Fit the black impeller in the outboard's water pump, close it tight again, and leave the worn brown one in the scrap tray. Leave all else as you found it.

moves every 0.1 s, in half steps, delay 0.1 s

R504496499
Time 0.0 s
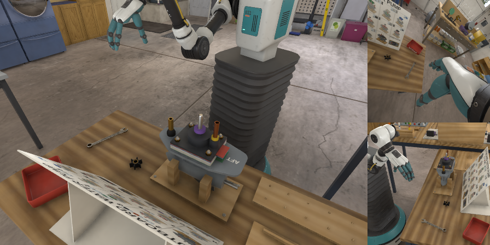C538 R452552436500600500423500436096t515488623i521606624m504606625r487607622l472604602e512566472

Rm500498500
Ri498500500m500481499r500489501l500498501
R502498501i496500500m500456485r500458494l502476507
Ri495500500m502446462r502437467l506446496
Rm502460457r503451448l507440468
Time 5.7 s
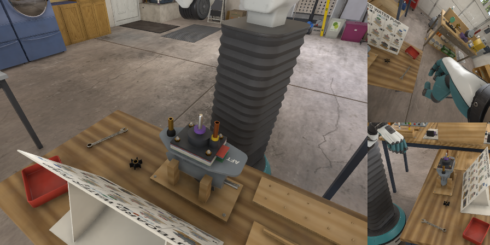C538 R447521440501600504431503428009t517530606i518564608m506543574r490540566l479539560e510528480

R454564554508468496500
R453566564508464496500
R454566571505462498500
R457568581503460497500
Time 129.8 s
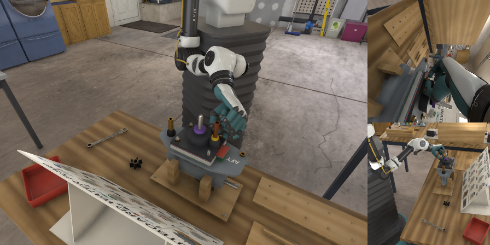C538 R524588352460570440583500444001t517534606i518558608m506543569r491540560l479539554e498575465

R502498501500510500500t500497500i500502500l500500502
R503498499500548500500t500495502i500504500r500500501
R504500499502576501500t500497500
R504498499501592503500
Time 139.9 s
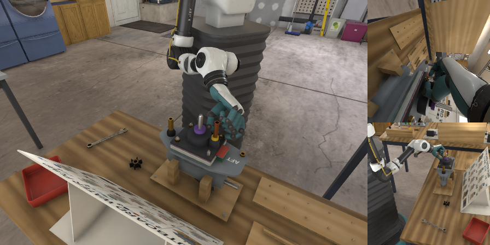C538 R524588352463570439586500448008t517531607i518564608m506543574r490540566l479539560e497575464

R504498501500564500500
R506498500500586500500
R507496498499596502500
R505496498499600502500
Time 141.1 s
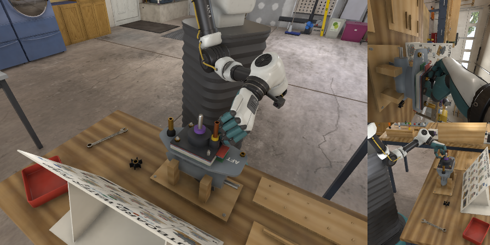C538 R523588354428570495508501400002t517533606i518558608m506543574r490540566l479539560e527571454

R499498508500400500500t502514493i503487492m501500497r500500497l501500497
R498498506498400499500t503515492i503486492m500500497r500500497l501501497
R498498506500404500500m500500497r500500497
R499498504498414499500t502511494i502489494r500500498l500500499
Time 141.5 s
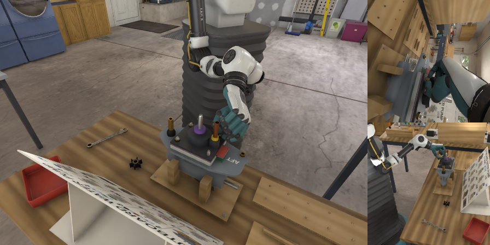C538 R523589353445570454564501423001t517534606i518558607m506543569r490540562l479540556e509576464

R501498504500442500500t501504498i501496498m500500501r500500501l500499501
R501498503500476500500t500499500i500501500m500500502r500500502
R502498501500522500500t500496501i500503500
R502498501500558500500t500495502i500503500
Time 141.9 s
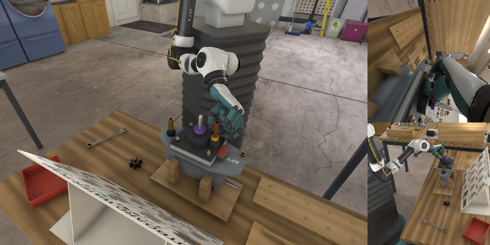C538 R523588352461569439585501447002t517534606i518559608m507543570r490540562l479539556e499575465

R504498499500582500500t500498500
R504498499500594500500
R505496498499602502500
R503496497499606502500i500502500m500500502r500500502l500500502
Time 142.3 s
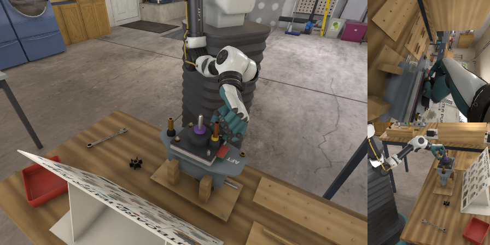C538 R523589353437570467546501411007t517531606i518562608m507543570r490540563l479539556e521574460

R503494497499586502500t500505500i500495500m500500504r500500503l500500503
R500494500499554502500i500495500
R501494503
R501496504500504500500t500501499i500498499
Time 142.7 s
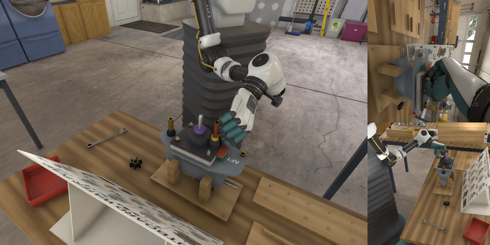C538 R523589354428570501499501400002t517534607i518559608m507543574r490540565l479539559e530569450

R501496504500478500500t501507496i501493496m500500498r500501498l500500498
R501498504500442500500t502512493i503487492m500500497r500500497
R500498506500412500500t502514492i503487492m500500497l501500497
R498498506500400500500t502516491i502486492m500500497r500500497
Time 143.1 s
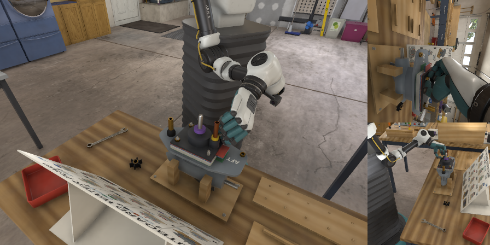C538 R523588353430570486521501402001t517534607i521558607m507543572r490540563l479539557e524573458

R500500506500402500500m500500497r500500497l501501498
R498498506498404499500m500500497l501501498
R497496501498414499500t503512493i502488493r500500498l500500498
R499496502498440499500t501505498i501495498m500500501r499500500l500499500
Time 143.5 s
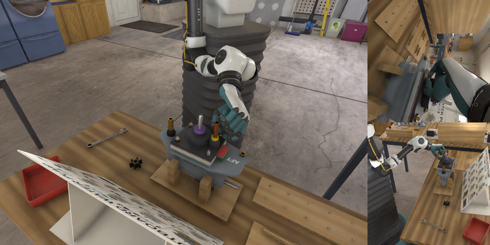C538 R523588353452570447574500433001t516535606i518559608m507543568r491540560l479540555e503575465

R500498500500472500500t500499500i501500499r500500501l500499502
R503498499500518500500t499496500i501503499
R503498499502556501500t499495502i500504500l500500501
R504498499502582501500t499497500
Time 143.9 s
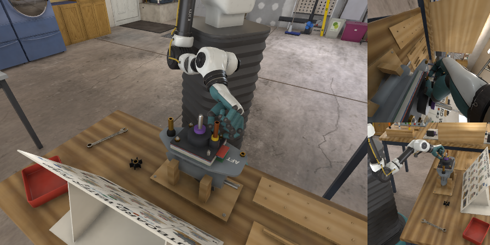C538 R523588352457569442580500441004t516533606i519561608m507543569r491540561l479539556e504575465

R504498499500594500500t500499500i500502500m500500501r500500501
R505498498499602502500i500501500m500500503r500500502l500500502
R503498497499604502500t501499500i499501500m500500504r499500503
R503494497499588502500t501505500i499495500m499500504r499500504l500500503
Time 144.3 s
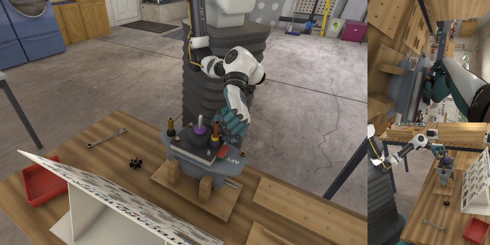C538 R523589353434570472540501408007t516531606i519563608m507543570r491540562l479539556e521574460

R501494498497556501500t501505500i500495500
R501494503497526501500i501495500
R501496504499506502500t501498500i501495500
R501496504500482500500t500499499i500498499
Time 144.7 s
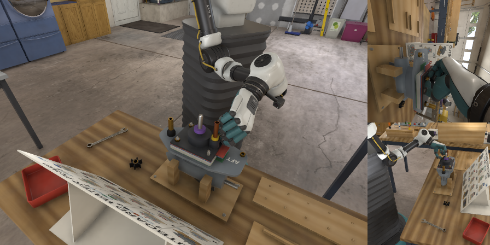C538 R523589354428570501499500400002t517534607i518559608m506543574r490540566l478539559e530570450

R501498504502446501500t501506496i501492495m500501498r500500498l501501498
R500498506500414500500t501512493i502488492m501500497r500500497
R500496506500400500500t502514492i503486491m501500497l501500497
R498496506498400499500t502515492i503486492m500500497r500500497l501500498
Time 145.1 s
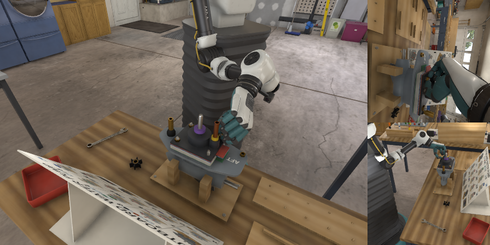C538 R523589353432570476535501406002t517534606i518558607m506543572r490540564l479540558e521574461

R498496506498404499500m500500497r500500497l501500498
R499496504498412499500t502513493i503488493l500500498
R501496504500436500500t500505497i501494497m500500501r500500501l500500499
R501498503500468500500t500499500i499500500m500500502l500500501
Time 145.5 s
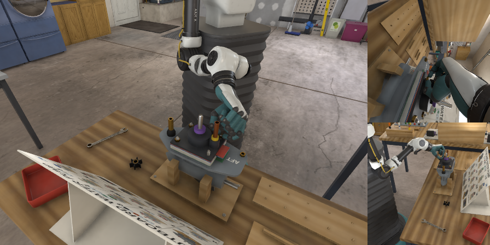C538 R523588352458569441581500442001t518535606i521558608m507543569r490540561l479539555e498575464

R503498503t500496501i497502500
Rt501495501i499503499
Rt500496501
Rt500500499i499503500m500500501r500500501l500500501
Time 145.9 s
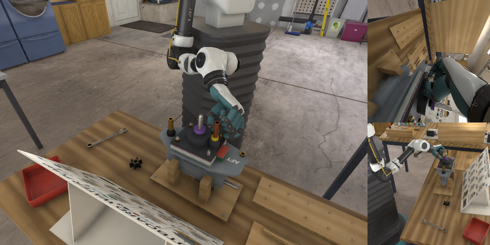C538 R524588352463569438586500448006t518531607i518560607m507543570r490540563l479540556e496575464

Rt500501499m500500502r500500502l500500502
Rm500500502r500500502
Rm500500502r500500502l500500502
Rt500499500i500501500m500500502
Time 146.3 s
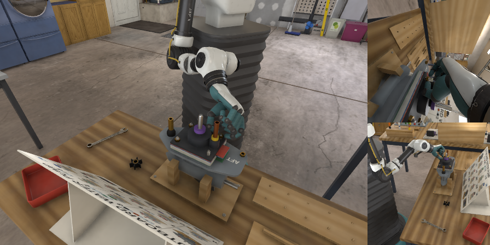C538 R524588352463569438586500448008t518530606i518564607m507543574r490540565l478539559e496574464

Rr500500501
Rl501500501
hold
R502498501500512500500
R502498501500540500500
R504498501500568500500
R506498500502586501500
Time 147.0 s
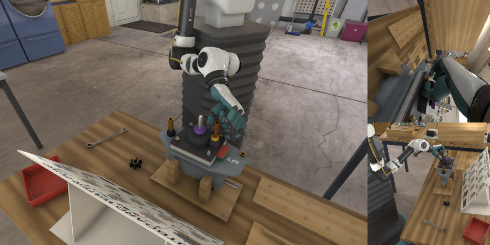C538 R523589352454570445577500436009t518530606i518564607m507543574r490540566l479539560e507576465

R506498500501596503500
R505496498499600502500
R501496496497600501500t500502500i500498500
R501494498497576501500t500505500i500495500
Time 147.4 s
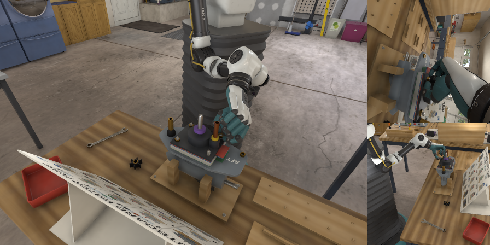C538 R523589354431570482526501404009t518530606i518564607m507543574r490540566l479539560e526572455

R500494500499546502500
Ri501495500
R501496504500500500500t500497500i501495500
R501496504500470500500t500498500i500499500
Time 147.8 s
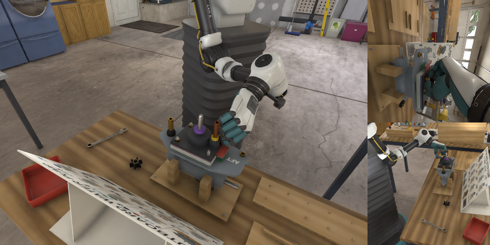C538 R523589354428570501498500400002t517534606i518559608m507543574r490540566l479539560e530570450

R501498504500436500500t501505497i501494496m500500498r500500499l500500499
R500500506500408500500t501512494i502489493m500500497r500500497l500500497
R497498508500398500500t502514493i503487492m500500497
R498496506500400500500m500500497r500500497l501500497
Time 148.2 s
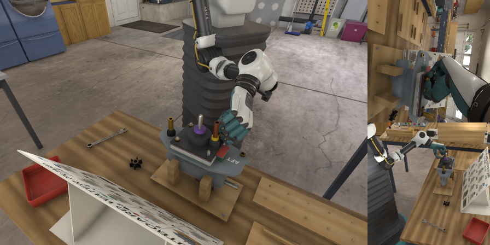C538 R523589353434570473539501408002t517534606i518558607m507543572r490540564l479539558e519574461

R498496506497406501500t502515492i503486492m500500497r500500497
R499496504498418499500t501510495i502490495m500500498r500500498
R501496504498444499500t500503499i501497499m500500501r500500501l500500501
R501498503500480500500t500498500i500501500m500500502
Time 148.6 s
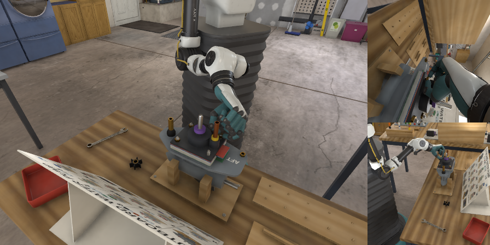C538 R524588352459569441583500444001t518534606i518558608m507543569r490540561l479539555e497575464

R502498501500526500500t500496500i500503500
R503498499502562501500i499503499
R504498499500586500500t500498500
R504498499500596500500
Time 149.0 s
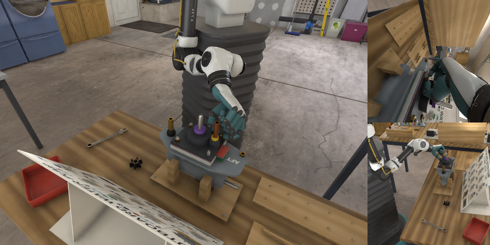C538 R523589353449570450570501429006t518531606i518561607m507543571r490540563l479539557e511575464

R504498499499602502500i500502500m500500502r500500502l500500501
R503496497499604502500t500501501i500500501m499500504r500501503l500500503
R503494499499584502500t499505501i500496501
R501492498497550501500
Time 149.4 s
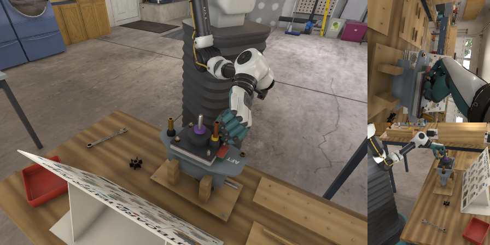C538 R523589354430570486521501402007t518531606i518563607m506543573r490540564l479539558e526572456

Ri501495500r500500501
R501496504500502500500t501501498i501497498
R501496504500474500500t502507495i502492495m500500498r500500498l500500498
R501498504502440501500t502513492i502487492m501500497r500500497
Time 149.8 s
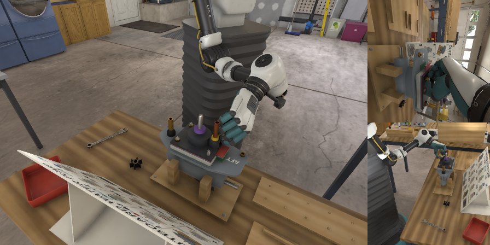C538 R523588354428570500500500400002t518534606i519559608m506543574r490540566l479539559e529570451

R500498506500410500500t501514492i502487492m501500497l501500497
R500498506500400500500t502515492i503487493m500500497r500500497
R498498506498400499500m500500497r500500497l501501498
R499498504498406499500m500500497r500500497l500500498
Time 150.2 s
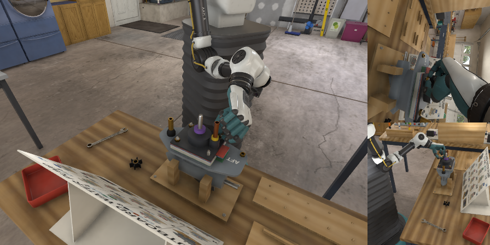C538 R523589353439570463552501415001t517535606i518558608m506543570r490540562l479540556e515575463

R499498502498416499500t501511494i502489494
R501496503500442500500t501504498i501496498m500500501r500500501l500500501
R502498501500478500500t500499500i500501500m500500502
R502498501500522500500t500496500i500503500
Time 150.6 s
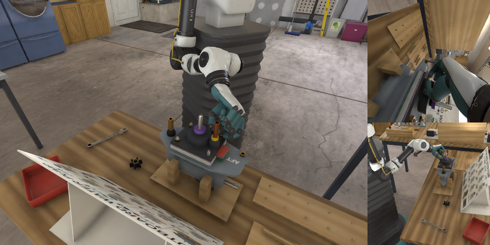C538 R524588352462569439585500448001t518535606i518558608m507543569r491540561l479540555e496575464

R503498499500558500500t500495502i500504500
R504498499502584501500t500497500
R504498499502596501500m500500501r500500501
R505498498499602502500i499501500m500500502r500500502l500500502
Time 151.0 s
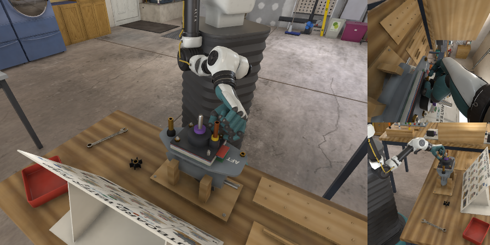C538 R523589353443570458560501420007t517531607i518563608m507543570r491540562l479540556e517575463

R503496497499604502500m500500503
R501494498499588502500t500505500i500495500m500500503r499500503l500499503
R500492500497556501500
Ri501495500r500500502
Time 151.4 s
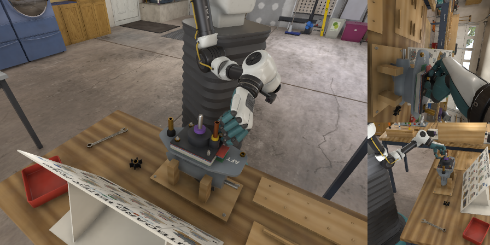C538 R523589354428570498504501400004t517533606i518561608m507543573r490540565l479539559e530570450

R501496503499502502500t500498500i500499500
R501496504500478500500t501504497i501495497m500501499r500500499l500500499
R501498504502442501500t501510494i502489493m500500497r500500497l501500497
R500500506500414500500t502514492i503486491m500500497
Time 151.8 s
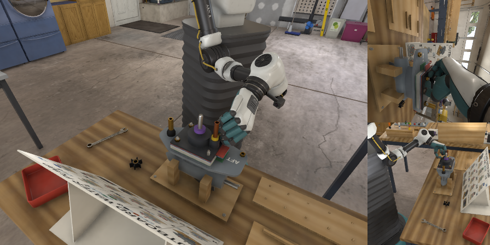C538 R523588354428570495507501400002t518534606i518559608m507543573r490540565l478539559e528571454

R498498506500402500500i503487493m500500497r500500497l501501497
R498498506498402499500t502515492i503486492m500500497r500500497
R499498504500406500500m500500497r500500497l500500498
R501498503500414500500t501512494i502488494l500500498
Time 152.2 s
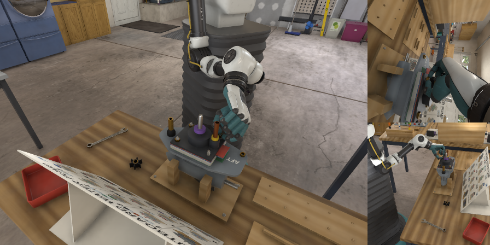C538 R523588353444569455563501423001t518535606i518558607m507543569r490540561l479540555e509576464

R501498503500440500500t501504498i501495498m500500501r500500501l501500500
Rt500499500i500501500m500500502l500500501
R501498503501492498500t500496501i500503500
R504498501t500496500i499504499l500500501
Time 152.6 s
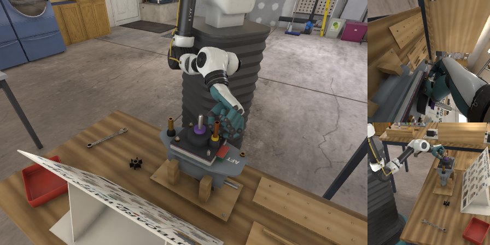C538 R524588352462569439585501448001t518535606i518559608m507543569r490540561l479540555e497575464

Ri499503500
Rm500500502r500500502l500500502
Ri500501501m500500503
Ri500501500m500500503r500500502l500500502
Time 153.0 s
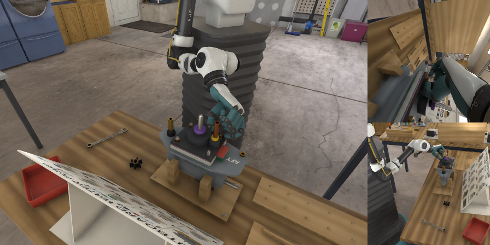C538 R524588352463570439586500448007t517531606i518563608m507543571r490540563l479540557e496574464

Rm499500503r500500502
Rl500500501
Rl500500501
Rr500500501
hold
R502498501500514500500l501499501
R502498501500542500500
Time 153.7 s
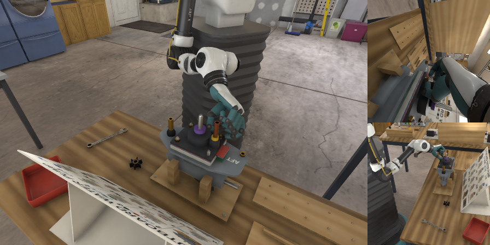C538 R524588352463570439585500448008t517531606i518564608m506543574r490540566l478540559e497575464

R504498501499570502500
R506498500499588502500
R507498498499596502500
R505496498499600502500
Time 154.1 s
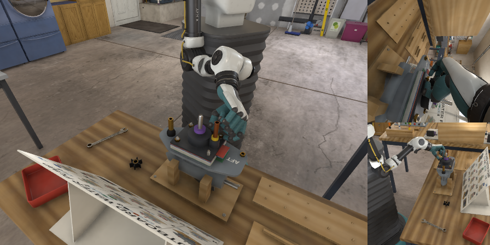C538 R523589353440570461555500416008t517531606i518564608m506543574r490540566l479539560e519575462

R501496498499600502500t500503500i500497500
R501494498499574502500t500505500i500495500
R500494500499542502500
Ri501495500
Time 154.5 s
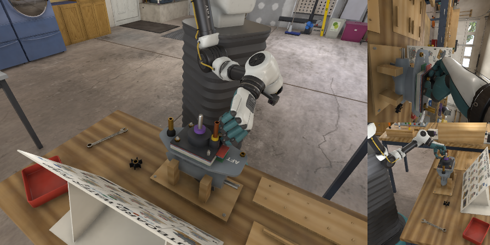C538 R523589354428569499502501400003t518534606i518561608m506543574r490540566l479539560e530570450

R501496504500498500500t500497500i501495500
R501496504500468500500t501501498i501496498r500500499l500500499
R501498504500432500500t501508496i501492495m500500497r500500497l500500498
R498500506500408500500t501513493i502489492l501500497
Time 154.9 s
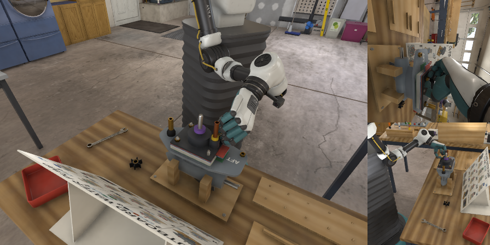C538 R523589354428569493510501401002t518533606i519558608m506543574r490540566l479539559e527572455

R497498508500398500500m500500497r500500497
R498496506498402499500t502514493i503487492m500500497r500500497l501500497
R499496504498406499500m500500497r500500497
R499496502498420499500t501509496i502491495m500500499r500500499l500500499
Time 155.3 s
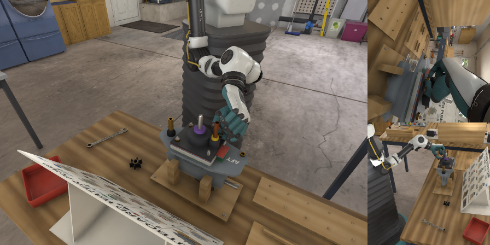C538 R523589353446569452567501426001t518534606i518558608m506543569r491540561l480539556e507576465

R501496503500448500500t500502499i501498499m500500501r500500501l500500501
R501498503500484500500t500498500i500502500m500500502r500500502
R502498501500530500500t499496500i499504500
R504498499500564500500t500495501l500500501
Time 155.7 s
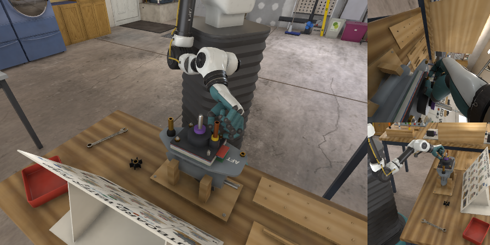C538 R523589352461569439584500446003t518534606i519560608m506543570r491539562l479539556e499575465

R507498498500588500500t500498500
R505498498500598500500i500502500m500500501r500500501l500500501
R503498497500602500500m500500502r500500502l500500502
R501496498499604502500t499502500i500498500m500500504r499501503l500500503
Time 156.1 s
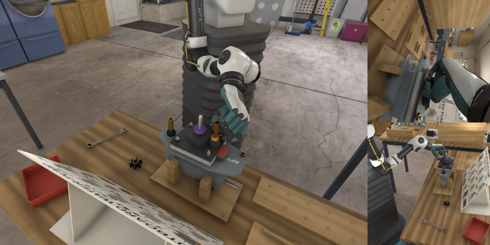C538 R523589353435570469543501410007t518531606i518563608m506543571r491539563l479539557e522574459

R503494499499580502500t500504501i501495500
R502492501499548502500
Rt500503500i500495500
R501496504500500500500t500499499i500499499
